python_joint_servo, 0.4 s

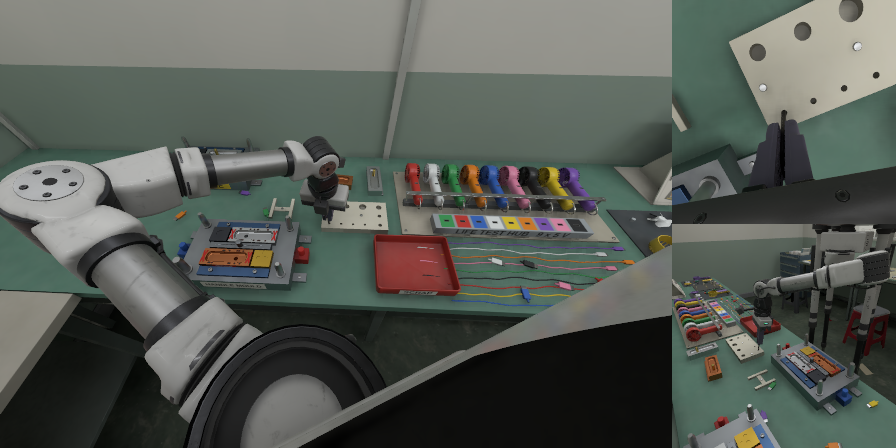R joints -38 105 98 121 88 69 -48, 654 -171 66, 12 -10 -99, -57 -82 1, 4. Torso joints 606. Base. Head -22 52. Camera 240 -28 591, 57 -23 -79, -38 -93 0
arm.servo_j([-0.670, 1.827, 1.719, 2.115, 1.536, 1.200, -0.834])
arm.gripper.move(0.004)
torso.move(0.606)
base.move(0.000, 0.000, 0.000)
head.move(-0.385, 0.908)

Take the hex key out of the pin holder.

arm.servo_j([-0.694, 1.861, 1.651, 2.118, 1.463, 1.240, -0.747])
arm.gripper.move(0.000)
